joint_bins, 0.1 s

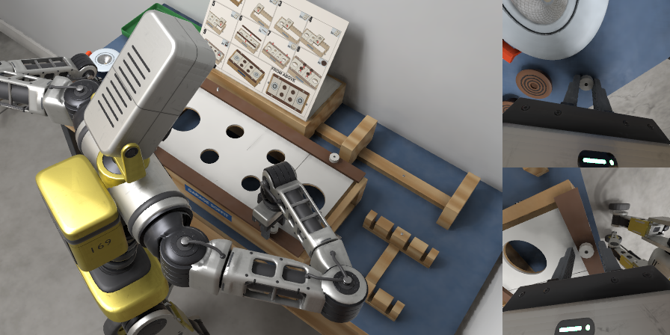R joints 86 49 -93 131 -96 87 159, 317 -153 976, 0 0 -100, -97 -23 0, 45. L joints 94 133 -123 126 -111 68 -37, 124 479 866, 0 -1 -100, -58 -82 0, 23. Torso joints 462. Base. Camera -150 -693 2208, 34 47 -81, 84 -55 3

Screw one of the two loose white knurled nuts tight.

128 128 128 128 128 128 128 105 128 128 128 128 128 128 128 23 128 128 128 128
